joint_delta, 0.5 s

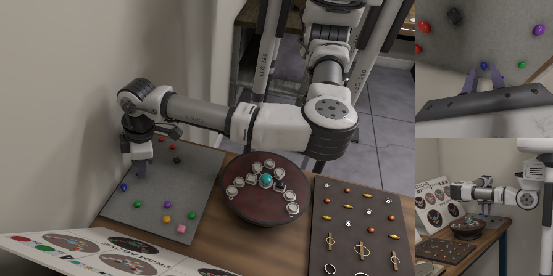R joints -7 90 92 101 95 82 141, 630 -375 36, 8 -11 -99, 82 57 0, 27. Torso joints 650. Camera 994 -75 590, -67 -22 -71, -32 95 1

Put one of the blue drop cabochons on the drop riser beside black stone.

R501491512497511489506485
